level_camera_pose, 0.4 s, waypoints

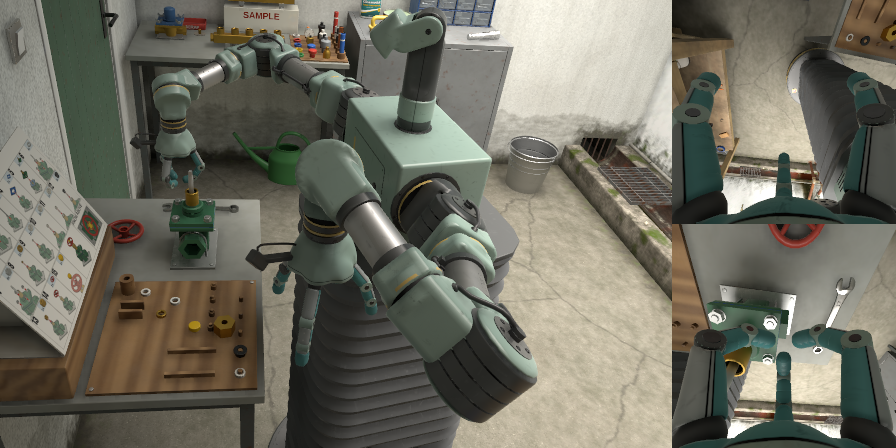R -328 808 1287, 0 100 0, 27 0 96, 21, tips 0 -19 132, 16 9 133, -16 9 133. L 25 601 627, 0 100 0, -73 0 68, 142, tips 0 82 147, 71 -41 147, -71 -41 147. Base. Camera 967, 5 57 82, 100 -9 0
R418702572500600500527500596021t500500500i500500500m500500500 L506650407500600500427500568142t500500500i500500500m500500500 B500500500

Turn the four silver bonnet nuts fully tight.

R415704570500600500494500600021
